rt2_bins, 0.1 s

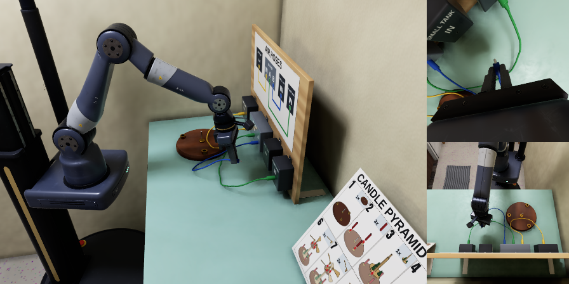R 593 18 104, 20 -2 -98, -12 -99 0, 13. Base. Camera 635 -925 776, -10 84 -54, 100 9 -4

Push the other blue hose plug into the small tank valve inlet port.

0 139 137 125 128 128 147 254 128 128 128
